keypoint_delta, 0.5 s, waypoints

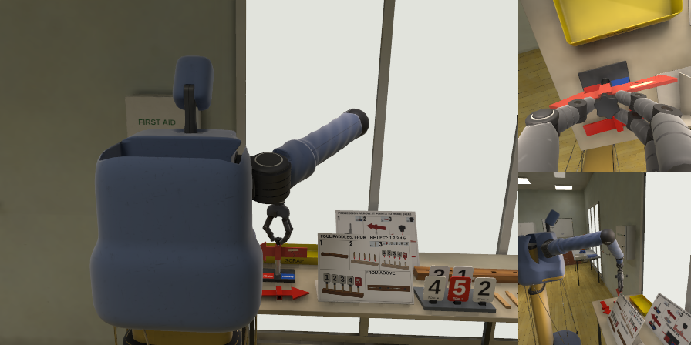R 96 834 1946, 0 100 -1, 94 0 -35, 29, tips 0 -26 176, 15 26 178, -15 26 178. Base. Camera 1040, 0 25 97, 100 -1 0

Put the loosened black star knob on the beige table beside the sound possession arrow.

R498499495518501465483501540t500511496i500489497m500490497 B500500500
